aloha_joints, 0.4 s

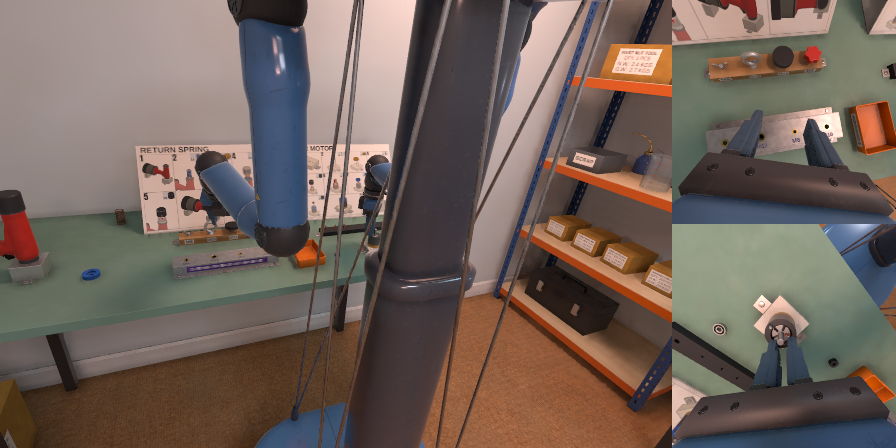R joints -6 -2 98 0 -96 -50, 419 -179 72, 0 -1 -100, -83 56 0, 13. L joints 21 -14 116 17 -78 144, 440 280 141, 48 -13 -87, -26 -96 0, 58. Torso joints 779. Base. Camera -538 319 603, 84 -33 -43, -33 -94 8
[0.358, -0.237, 2.026, 0.305, -1.362, 2.518, 0.62, -0.109, -0.040, 1.715, -0.005, -1.679, -0.865, 0.14, 0.779, 0.000, 0.000, 0.000]

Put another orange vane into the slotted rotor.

[0.357, -0.235, 2.023, 0.304, -1.362, 2.518, 0.62, -0.122, 0.073, 1.633, 0.003, -1.706, -0.598, 0.14, 0.779, 0.000, 0.000, 0.000]
